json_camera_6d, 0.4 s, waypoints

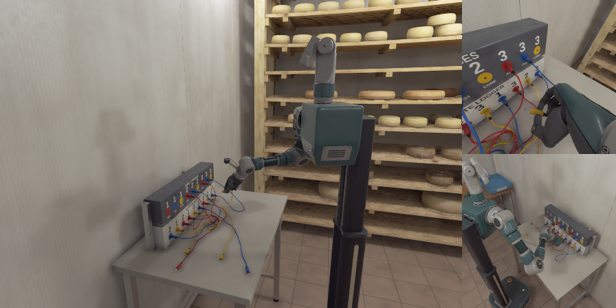R -34 216 1491, -46 89 2, -11 -8 99, 2, tips 17 34 107, 19 56 108, 6 44 64, -10 43 57, -22 42 52. Base. Camera 733, -2 -96 -27
{"arm": {"position": [-0.034, 0.216, 1.491], "rotation": [-0.879, -0.455, -0.140, -0.114, -0.084, 0.990], "gripper": 0.002, "thumb": [0.017, 0.034, 0.107], "index": [0.019, 0.056, 0.108], "middle": [0.006, 0.044, 0.064], "ring": [-0.010, 0.043, 0.057], "little": [-0.022, 0.042, 0.052]}, "base": [0.000, 0.000, 0.000]}

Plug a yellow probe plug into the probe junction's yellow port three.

{"arm": {"position": [-0.031, 0.149, 1.617], "rotation": [-0.828, -0.520, 0.212, 0.265, -0.030, 0.964], "gripper": 0.000, "thumb": [0.018, 0.038, 0.105], "index": [0.020, 0.052, 0.106], "middle": [0.006, 0.045, 0.064], "ring": [-0.010, 0.043, 0.057], "little": [-0.021, 0.041, 0.052]}, "base": [0.000, 0.000, 0.000]}
